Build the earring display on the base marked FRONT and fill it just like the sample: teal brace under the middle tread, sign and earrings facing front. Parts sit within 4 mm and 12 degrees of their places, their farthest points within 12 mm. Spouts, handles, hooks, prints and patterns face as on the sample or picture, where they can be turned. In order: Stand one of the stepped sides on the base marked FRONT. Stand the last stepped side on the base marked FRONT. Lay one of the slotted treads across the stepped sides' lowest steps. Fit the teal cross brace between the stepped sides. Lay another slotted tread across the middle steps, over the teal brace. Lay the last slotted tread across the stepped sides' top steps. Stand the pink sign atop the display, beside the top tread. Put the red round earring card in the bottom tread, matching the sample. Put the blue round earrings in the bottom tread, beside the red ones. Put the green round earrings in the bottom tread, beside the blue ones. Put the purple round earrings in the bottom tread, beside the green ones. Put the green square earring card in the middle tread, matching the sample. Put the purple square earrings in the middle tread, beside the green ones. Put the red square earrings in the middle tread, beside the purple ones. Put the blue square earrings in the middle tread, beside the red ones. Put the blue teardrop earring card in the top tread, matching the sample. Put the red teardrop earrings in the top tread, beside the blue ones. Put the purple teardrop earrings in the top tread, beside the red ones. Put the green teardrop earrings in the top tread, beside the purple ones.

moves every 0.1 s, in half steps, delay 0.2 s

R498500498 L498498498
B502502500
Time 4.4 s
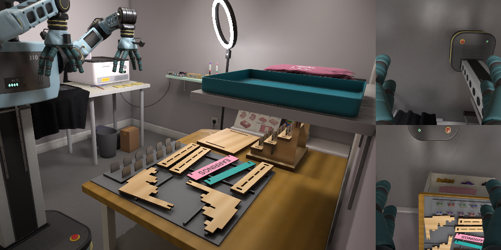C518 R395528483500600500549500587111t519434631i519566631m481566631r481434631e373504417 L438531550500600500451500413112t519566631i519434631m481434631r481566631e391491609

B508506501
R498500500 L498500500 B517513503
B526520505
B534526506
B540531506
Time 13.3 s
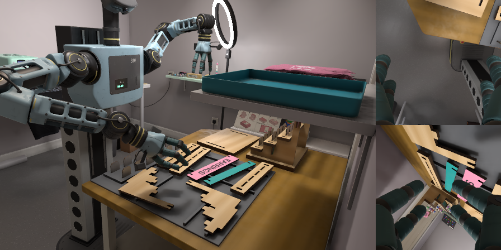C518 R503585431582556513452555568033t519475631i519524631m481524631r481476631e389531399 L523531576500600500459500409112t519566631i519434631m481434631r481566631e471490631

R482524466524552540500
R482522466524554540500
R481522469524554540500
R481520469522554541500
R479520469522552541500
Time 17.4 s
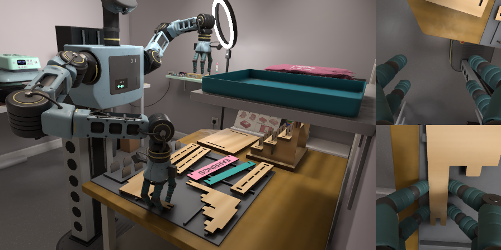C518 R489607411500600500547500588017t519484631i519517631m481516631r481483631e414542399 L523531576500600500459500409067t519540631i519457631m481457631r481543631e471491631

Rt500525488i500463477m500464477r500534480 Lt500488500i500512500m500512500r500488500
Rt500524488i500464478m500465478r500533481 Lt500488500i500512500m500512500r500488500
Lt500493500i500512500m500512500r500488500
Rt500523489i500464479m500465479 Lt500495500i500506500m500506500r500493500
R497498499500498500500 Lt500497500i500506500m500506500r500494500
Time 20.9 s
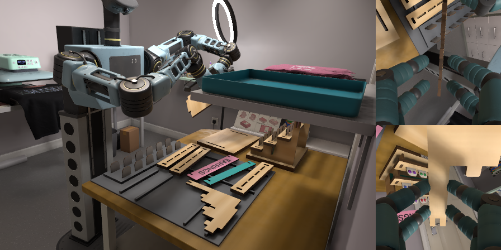C518 R539549516563570533482471594016t519484630i519517631m481516631r481483630e469536434 L526551543447573457435432465022t519519631i519481631m481481631r481519631e501499620

R500494504 L469536476
L472534477
L476530482
L480524486
L486516491
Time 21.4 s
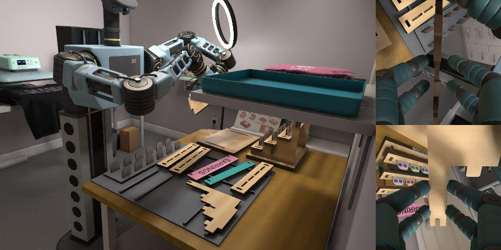C518 R540548518565568534481471594016t519484630i519517631m481516631r481483630e470536436 L520559538447573457435432465022t519519631i519481631m481481631r481519631e502500619

hold
L495500498
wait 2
L497498499
hold
R497500497 L495498498
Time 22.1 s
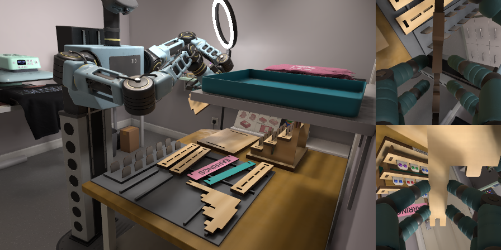C518 R540548518565568534481471594016t519484630i519517631m481516631r481483630e470536436 L518561537447573457435432465022t519519631i519481631m481481631r481519631e502500619

hold
R495498498
L497498499
hold
L497498499500502500500
hold
L499496503500506500500
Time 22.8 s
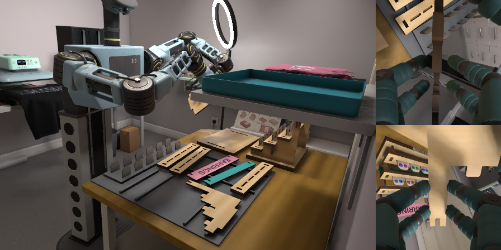C518 R540548518565568534481471594016t519484630i519517631m481516631r481483630e470536435 L518561536447573457435432465022t519519631i519481631m481481631r481519631e502500619

L500494504500508500500
L500496504
hold
Rt499521491
L497498499
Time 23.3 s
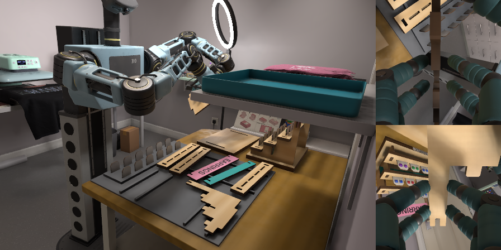C518 R540548518565568534481471594016t519484630i519517631m481516631r481483630e470536435 L519560537445573459434432468022t519519631i519481631m481481631r481519631e503500618

hold
Lt500495500i500505500m500505500r500496500
Rm501466480r501531483
Lt500495500i500505500m500505500r500496500
Ri500466480 Lt500495500i500505500m500505500r500496500
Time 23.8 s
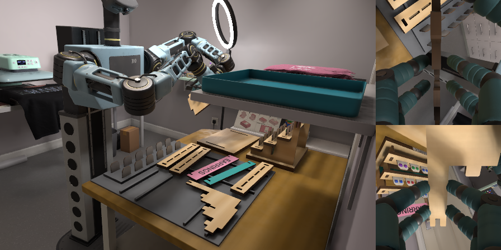C518 R540548518565568534481471594016t518484631i519516631m481516631r481483630e470536435 L519560537445573459434432468015t519515631i519484631m481484631r481517631e503500618

Rt500521491m500467480 Lt500495500i500505500m500505500r500496500
Lt500495500i500505500m500505500r500496500
Ri500467480r500530483 Lt500495500i500505500m500505500r500496500
Li500501500m500505500r500496501
Lt500500499m500501500r500496501
Lt500498499i500503499m500502499r500499500
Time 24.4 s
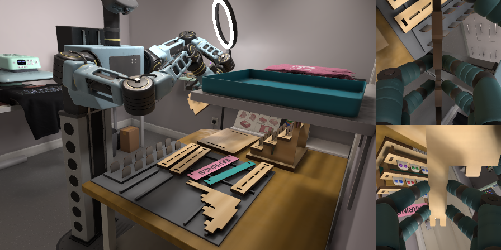C518 R540548518565568534481471594016t518484631i519516631m481516631r481483630e470536435 L519560537445573459434432468003t519509632i519489632m481490632r481510631e503500618

Lt500486493i500521489m500521489r500482490
Lt500474485i500537475m500537474r500467476
Lt500468477i500544461m500544461r500458463
Li500543462
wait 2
Rt500511496i500482492m500482492r500517493 Lt500470479
Rt500501500i500501500m500501500r500501500
R495498498t500498500i500502500m500502500r500498500
R495496498t500496500i500504500m500504500r500496500
R487488494t500490500i500509500m500510500r500490500
R479480489t500490500i500509500m500510500r500490500 L500500500
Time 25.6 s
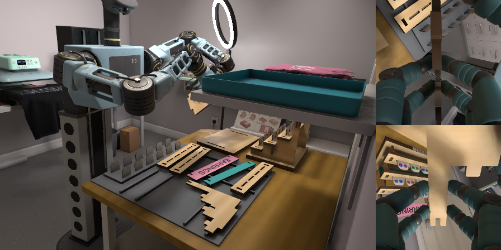C518 R539548518565568534481471594021t518482631i519519631m481518631r481481631e470536435 L519560537445573459434432468000t519507630i519492631m481493631r481507630e503500618

R470476478499502503500t500494500m500507500r500494500 L506502504501498497500
R463482467498504507500i500503500 L517508511501494491500
R464506446496512517500 L539516523499488481500
R464534424495518526500 L559528535499480470500
R463560401494524535500 L582538545500474461500
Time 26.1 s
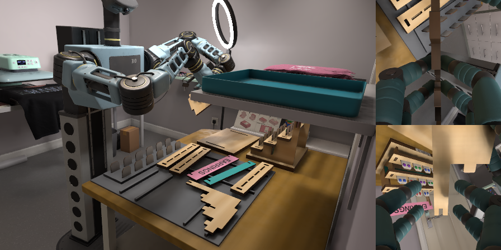C518 R534544514564569533483471594039t518472631i519528631m481528631r481472631e468535431 L521562538448575458432434467000t519506630i519492631m481493631r481508630e502501619

R462574386494526539500 L597546550503470454500
R459580379493528542500 L606552551506468450500e477530528
R456580376493528542500 L607556548508466450500e481524523
R451580375490530540500 L607558548508466450500
R451580375490530540500 L607560548510466449500
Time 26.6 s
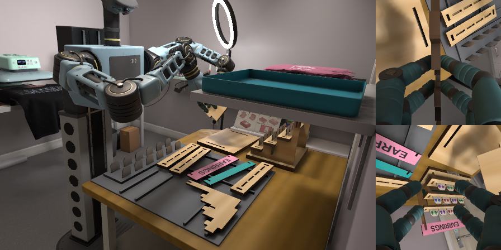C518 R526558491549585519508474596039t518472631i519528631m481528631r481472631e458539420 L542572548482586452424457451000t519506630i519492631m481493631r481508630e496508627

R449580376490530540500 L608560550510466449500
R449580376493532542500 L607556553508468450500
R449580376494532539500 L597550550506472455500
R450580378494530539500 L582542545504476460500
R451574386494528535500e450506472 L556536532503482469500
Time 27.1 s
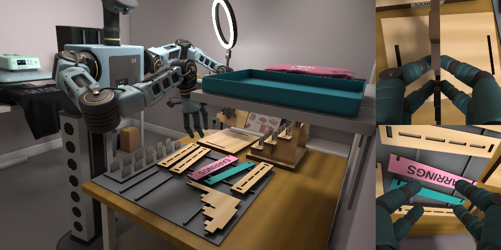C518 R515576463524597506536486592039t518472631i519528631m481528631r481472631e446543410 L567585560526587458429488431000t519506630i519492631m481493631r481508630e496511628

R456566399495526530500e459502477 L529528519501488480500
R464548424495520521500 L509516507
R476532449497512514500 L501506502500498496500
R486516475498506507500 L498500501
hold
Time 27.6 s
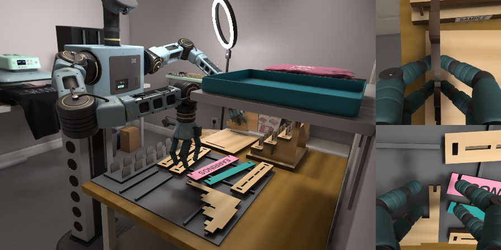C518 R506591441502600500555499584039t518472631i519528631m481528631r481472631e437544405 L577592565545581463436500423000t519506630i519492631m481493631r481508630e498510626

hold
hold
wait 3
L496496501
hold
hold
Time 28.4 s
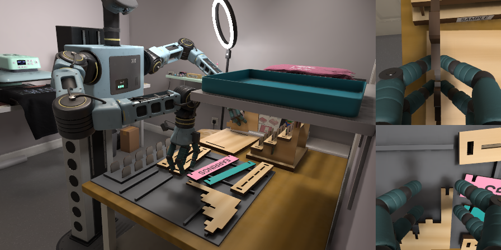C518 R505592439500600500556500583039t518472631i519528631m481528631r481472631e436544405 L577592565545581463436501423000t519506630i519492631m481493631r481508630e499510626

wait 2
L497498499502500499500
L497498497504500499500e507486491
L495502498t500471480r500459463e507486491
L496508500e509492490
L496512501
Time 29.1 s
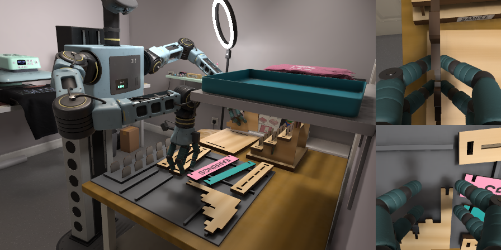C518 R505592439500600500556500583039t518472631i519528631m481528631r481472631e436544405 L577592565546581464436502423000t519506630i519492631m481493631r481508630e499508625

L498512501
L497510499
L496510500
L496508501
L494508502503500501500
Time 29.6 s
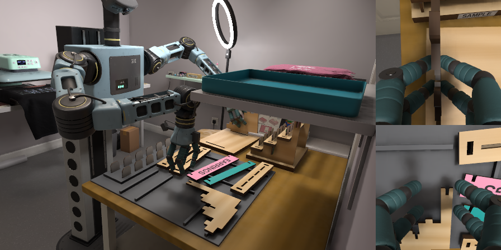C518 R505592439500600500556500583039t518472631i519528631m481528631r481472631e436544405 L577595565546582464436502423000t519506630i519492631m481493631r481508630e501508624

L494510502503500503500
L496512501504500505500
L498512501505500507500
L498510501505500507500
L500510500505500507500
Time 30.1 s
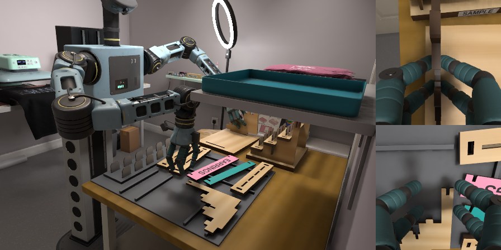C518 R504592439500600500556500583039t518472631i519528631m481528631r481472631e436544405 L577596565545583466436503423000t519506630i519492631m481493631r481507630e502508622

L500512500504500505500
L499514498504500505500
L499514498504500505500
L498516501
L498518501501500504500
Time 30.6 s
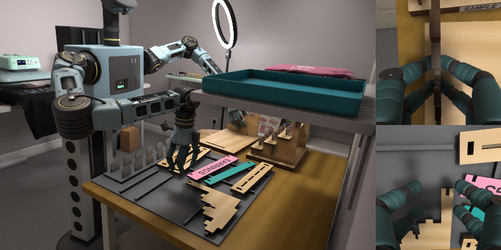C518 R504592439500600500556500583039t518472631i519528631m481528631r481472631e437544405 L578598565541586469435503424000t519506630i519492631m481493631r481507630e505507619

hold
hold
hold
hold
L497512503
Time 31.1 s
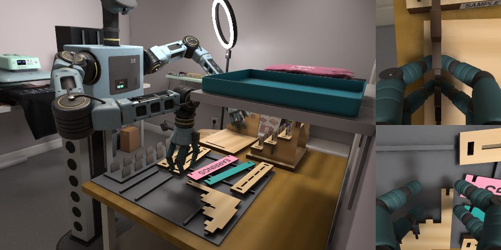C518 R504592439500600500556500583039t518472631i519528631m481528631r481472631e437545405 L578599564540587470435503424000t519506630i519492631m481493631r481507630e506507619

L497514503498500501500
L497518503
L497520503497500499500
L497522503497498499500
L497522503496498501500t500470478r500460465
R503500501 L497524503
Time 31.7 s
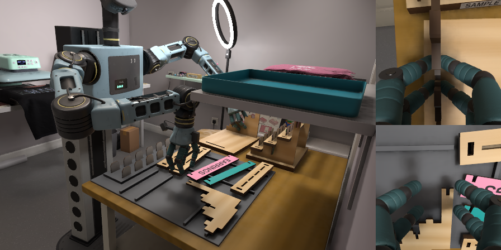C518 R504592439500600500556500583039t518472631i519528631m481528631r481472631e437544405 L578599565541586468436503424000t519506630i519492631m481493631r481507630e505508619

L497526503
L497526503498500501500
hold
hold
hold
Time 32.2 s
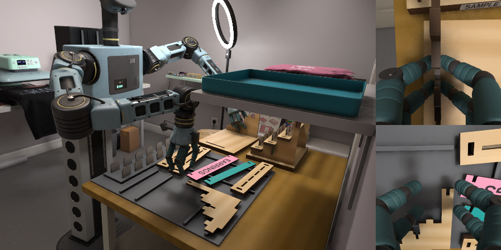C518 R504592439500600500556500583039t518472631i519528631m481528631r481472631e437545405 L578599565542585467436502423000t519506630i519491631m481492631r481507630e505509620

R510506498t500503499i500495499m500495499r500504499 Lt500483491i500526485m500526485r500477486
R519512495t500514496i500479493m500479493r500521494 L497524503t500501500i500501500m500501500r500501500
R536522488t500504499i500494499m500494499r500505499 Lt500502500i500498500m500498500r500502500
R550530485t500514496i500479493m500479493r500520493 L499516503t500504500i500496500m500497500r500504500
R555534481t500496502i500507503m500507503r500493503 L496492501t500510500i500490499m500490499r500510500
R552534480 L493472503t499512500i500490499m500487500r500512500
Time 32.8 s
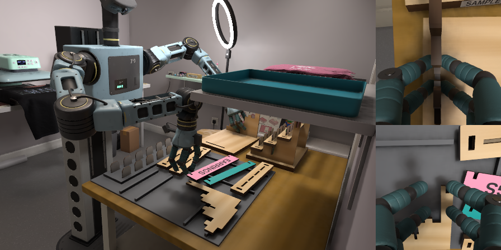C518 R509595438499600500556500583019t518480629i519516628m481516628r481483628e440546407 L578602565541585467436501423004t519509630i519489631m481491631r481510630e506509619

R538530483 L490448506500500500500t499509501i500493500m500490500r500508501
R520526490 L488430507t500503500m500496500
R507516495 L488420507
L487414505m500501500
Ri500501500 L489408504497500499500
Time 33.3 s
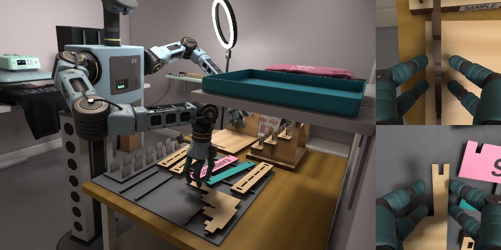C518 R518602434499600500556500583028t518477631i519522631m481522631r481477631e445547411 L577593566541585467436501423024t519520631i519480631m481479631r481520631e499508625

L491408499492498497500t500500501
L497420482483496494500
L502434463473492491500
L498444434461492487500
L491444411450494483500
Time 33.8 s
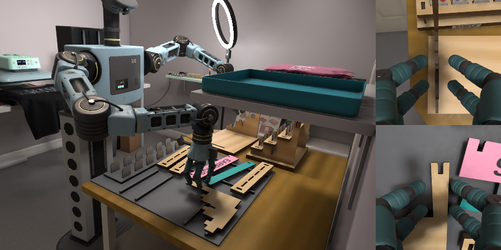C518 R518602434500600500556500583029t518477631i519523631m481522631r481477631e445547411 L576575565543582462437497422024t519520631i519480631m481480631r481520631e492507629

L485444403441496480500
L484444405438496479500e498520507
L486450420439498481500e503520503
L486460437447498484500e505524502
L488472458459500488500e499536509
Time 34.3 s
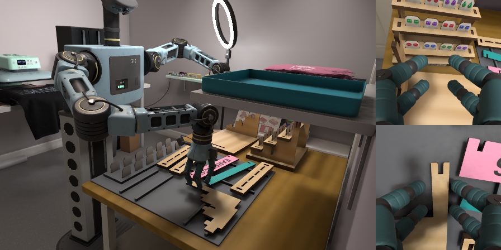C518 R518602434500600500556500583029t518477631i519523631m481522631r481477631e445547411 L575562546555555437439475425024t519520631i519480631m481480631r481520631e491510631

R498500501 L488482470471502492500e501550508
Le500540506
hold
L495498498
hold
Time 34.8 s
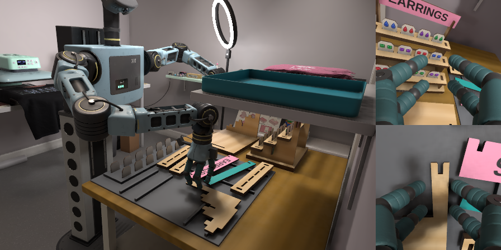C518 R518602434500600500556500583029t518477631i519523631m481522631r481477631e445547411 L573556537558534426437461433024t519520631i519480631m481480631r481520631e491516632

hold
hold
R497504499
R497508499
R497512499502498499500
R497514499
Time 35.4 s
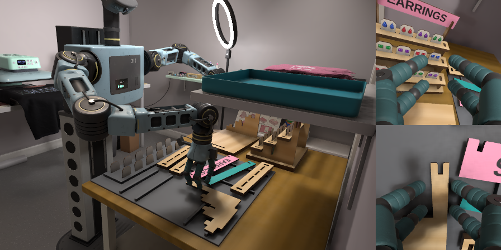C518 R518603434500600500556500583029t518477631i519523631m481522631r481477631e445548411 L573556537558534426437461433024t519520631i519480631m481480631r481520631e491516632

R497514499
R497514499
R498512501
R498508501
hold
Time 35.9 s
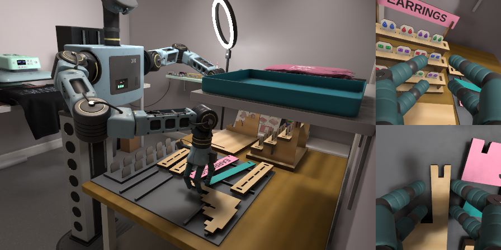C518 R518606434500600501556500583029t518477631i519523631m481522631r481477631e445549411 L573556537558534426437461433024t519520631i519480631m481480631r481520631e491516632

hold
R497500499
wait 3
Rt500504500i500495500m500495500r500505500 Lt500499500i500501500m500501500r500499500
hold
Rt500504500i500495500m500495500r500505500
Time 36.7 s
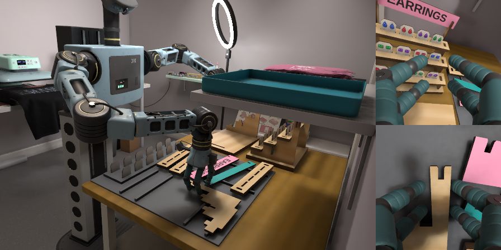C518 R518607434500600501556500583028t518478631i519522631m481522631r481478631e445549411 L573556537558534426437461433024t519520631i519480631m481480631r481520631e491516632

Rt500504500i500495500m500495500r500505500 Li500501500r500499500
Rt500504500i500495500m500499500r500502500
Rt500509497i500485494m500485494r500515494
Rt500520490i500468482m500468482r500532482
Rt501527485i500459472m500459472r500541472
Rt501526486i500461474m500461474r500539474
Rt500526486i500460473m500460473r500540473
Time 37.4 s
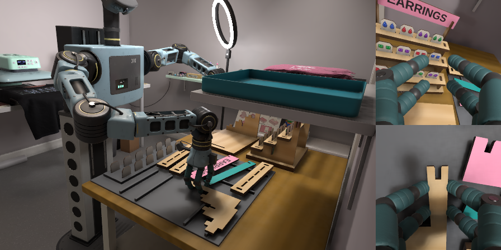C518 R518607434500600501556500583016t518484630i519516631m481516630r481484631e445549411 L573556537558534426437461433022t519519631i519481631m481481631r481519631e491516632

R497494499t500526485i500459471m500459472r500541472
R497482499
R499464503501502497500
R503440512505508491500t500527485i500458469m500458470r500542470
R512420530513516484500t500528484i500457467m500457468r500543468
R524408555525526475500
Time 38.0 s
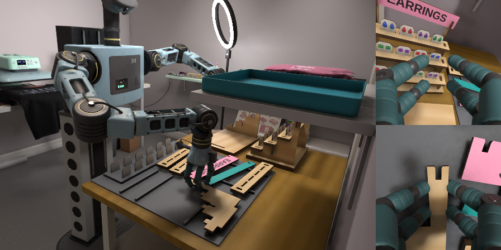C518 R518603434501600501556499583015t519484629i519516631m481516630r481484631e444548411 L573556537558534426437461433022t519519631i519481631m481481631r481519631e491516632

R534402577533534468500 L496500500499500498500
R538402590537538464500e497498497 L490502497494502496500
R537410589536536465500e499498498 L485504495491502495500e496528506
R528428573530530471500e500500500 L480506488489504494500e494542507
R521444554523524476500e501502502 L475508480486508492500e497546503
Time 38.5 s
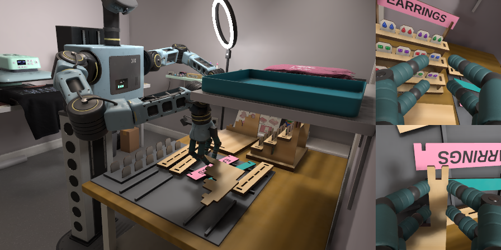C518 R525583449524595518570470565015t519484629i519516631m481516630r481484630e443546409 L573557537558532425436461434022t519519631i519481631m481481631r481519631e490518633

R517454543518518480500e501506504 L474510472486508492500e502536499
R515458539519516482500 L474510472488508492500e507524497
R522448550521522477500 L464514456485510489500
R530430570529530469500 L445518431479516485500
R535416585535536463500 L431524407476520484500
